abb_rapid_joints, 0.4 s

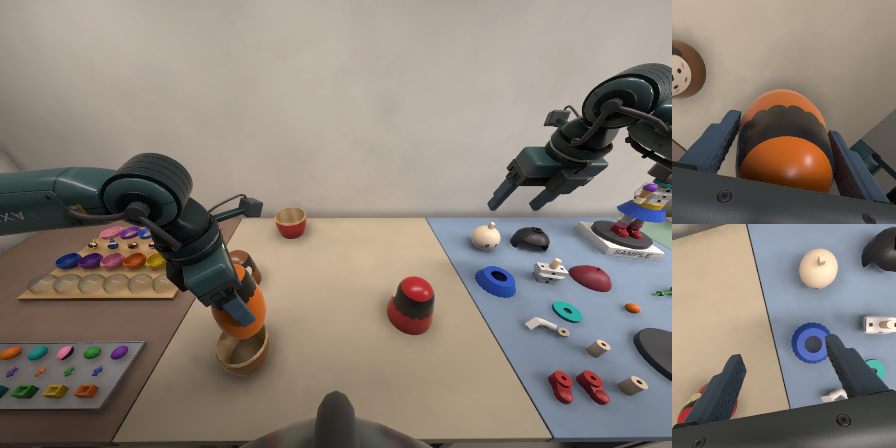R joints 94 65 -71 99 -96 96 32, 507 -362 1025, 35 -1 -94, -1 -100 0, 75. L joints 109 56 -97 132 -79 80 19, 344 160 943, 9 -15 -99, -84 -55 0, 79. Torso joints 312. Base. Head 0 36. Camera 117 0 1256, 81 0 -59, 0 -100 0
T_ROB_R: MoveAbsJ [94.0,65.3,-70.8,98.7,-96.3,95.5,32.3], vmax, fine, tool0;
T_ROB_R: g_MoveTo 75.5;
T_ROB_L: MoveAbsJ [108.7,56.0,-96.9,132.0,-79.4,80.1,18.7], vmax, fine, tool0;
T_ROB_L: g_MoveTo 78.9;
Set_torso [312.4];
Set_base [0.0,0.0,0.0];
Set_head [0.0,36.0];

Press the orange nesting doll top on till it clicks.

T_ROB_R: MoveAbsJ [93.9,65.3,-70.8,98.7,-96.4,95.5,32.3], vmax, fine, tool0;
T_ROB_L: MoveAbsJ [108.8,62.2,-96.2,137.3,-78.6,81.2,15.1], vmax, fine, tool0;
T_ROB_L: g_MoveTo 68.9;
Set_base [0.2,0.0,0.0];
